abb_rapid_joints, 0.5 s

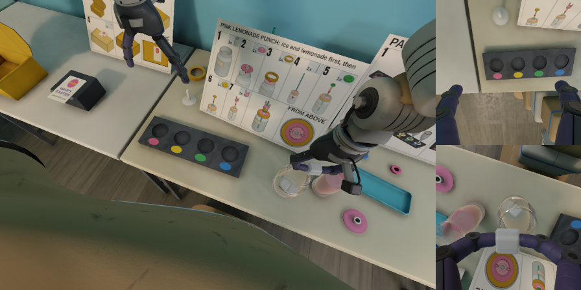R joints 110 12 -108 119 -69 9 91, 309 -122 157, 0 0 -100, -23 97 0, 22, tips 0 -21 129, 0 18 130. L joints 136 37 -125 111 -72 30 -112, 371 295 268, 0 0 -100, 0 -100 0, 126, tips 0 75 146, 0 -74 147. Torso joints 491. Base. Camera 82 26 581, 44 17 -88, 37 -93 0
T_ROB_R: MoveAbsJ [110.0,12.5,-108.3,118.5,-68.8,9.2,91.3], vmax, fine, tool0;
T_ROB_R: g_MoveTo 22.3;
T_ROB_R: Set_thumb [0.0,-20.6,129.1];
T_ROB_R: Set_index [0.0,18.3,129.9];
T_ROB_L: MoveAbsJ [135.6,36.7,-124.9,111.2,-72.2,29.8,-111.6], vmax, fine, tool0;
T_ROB_L: g_MoveTo 126.1;
T_ROB_L: Set_thumb [0.0,74.6,146.0];
T_ROB_L: Set_index [0.0,-74.0,146.6];
Set_torso [490.9];
Set_base [0.0,0.0,0.0];

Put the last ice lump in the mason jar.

T_ROB_R: MoveAbsJ [105.3,7.6,-110.3,114.8,-67.8,4.9,90.7], vmax, fine, tool0;
T_ROB_R: g_MoveTo 7.3;
T_ROB_R: Set_thumb [0.0,-7.7,122.5];
T_ROB_R: Set_index [0.0,-2.5,118.3];
T_ROB_L: MoveAbsJ [135.7,36.8,-124.9,111.2,-72.2,29.8,-111.6], vmax, fine, tool0;
Set_base [0.0,0.1,0.0];
